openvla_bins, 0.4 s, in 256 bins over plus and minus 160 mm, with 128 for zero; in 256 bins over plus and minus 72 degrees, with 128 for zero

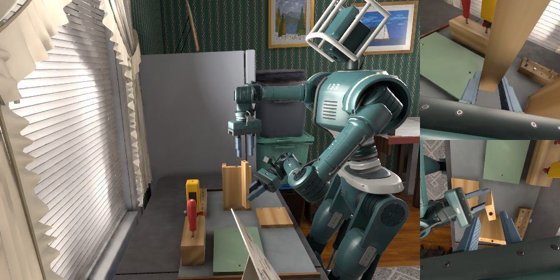R 128 47 1110, 4 97 23, -94 11 -32, 36. L 144 210 1151, -79 59 -17, -35 -20 92, 33. Base. Camera 1351, -4 -97 -23

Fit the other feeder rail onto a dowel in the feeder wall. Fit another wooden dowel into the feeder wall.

129 165 136 128 127 128 84 128 128 128 128 128 128 0 128 128 128
